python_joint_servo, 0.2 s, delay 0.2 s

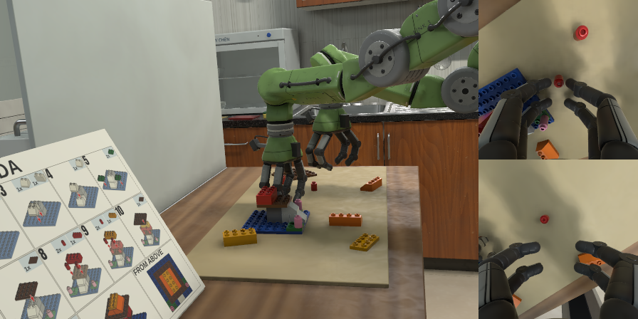R joints 5 -8 32 87 124 142 -115, 455 -231 71, 0 0 -100, -59 -81 0, 48, tips 18 -32 132, 18 32 132, -18 31 132, -18 -32 132. L joints -31 30 22 34 147 104 -115, 545 -86 30, 0 0 -100, -41 -91 0, 21, tips 19 18 147, 18 -18 146, -18 -17 147, -18 18 147. Torso joints 772. Base. Camera 234 1015 366, 35 -92 -20, -94 -34 -8
right.servo_j([0.088, -0.146, 0.556, 1.513, 2.170, 2.483, -2.001])
right.gripper.move(0.048)
right.move_thumb(0.018, -0.032, 0.132)
right.move_index(0.018, 0.032, 0.132)
right.move_middle(-0.018, 0.031, 0.132)
right.move_ring(-0.018, -0.032, 0.132)
left.servo_j([-0.549, 0.531, 0.380, 0.596, 2.568, 1.817, -2.010])
left.gripper.move(0.021)
left.move_thumb(0.019, 0.018, 0.147)
left.move_index(0.018, -0.018, 0.146)
left.move_middle(-0.018, -0.017, 0.147)
left.move_ring(-0.018, 0.018, 0.147)
torso.move(0.772)
base.move(0.000, 0.000, 0.000)

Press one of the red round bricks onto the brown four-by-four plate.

right.servo_j([0.074, 0.011, 0.417, 1.400, 2.299, 2.302, -1.859])
right.gripper.move(0.051)
right.move_thumb(0.018, -0.034, 0.133)
right.move_index(0.018, 0.034, 0.133)
right.move_middle(-0.018, 0.034, 0.133)
right.move_ring(-0.018, -0.034, 0.133)
left.servo_j([-0.549, 0.533, 0.379, 0.595, 2.569, 1.817, -2.009])
left.gripper.move(0.000)
left.move_thumb(0.019, -0.011, 0.133)
left.move_index(0.018, 0.019, 0.127)
left.move_middle(-0.018, 0.020, 0.126)
left.move_ring(-0.018, -0.019, 0.127)
